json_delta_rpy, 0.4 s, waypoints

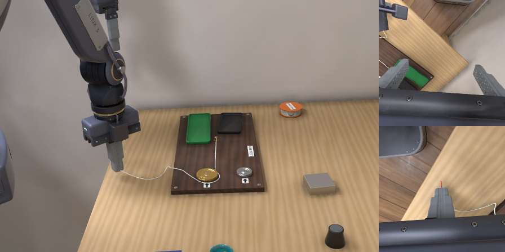R 352 -255 33, 0 0 -100, 100 -1 0, 0. L 438 -82 258, 0 0 -100, 0 100 0, 110. Camera -21 -1119 568, 49 75 -44, 82 -57 -7

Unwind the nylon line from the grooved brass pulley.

{"right": {"position": {"x": -0.1, "y": -0.1, "z": 24.4}, "grip": 0.03}, "left": {"position": {"x": -0.2, "y": 0.0, "z": 0.1}, "rotation": {"roll": -0.1, "pitch": -0.1, "yaw": 0.0}}}
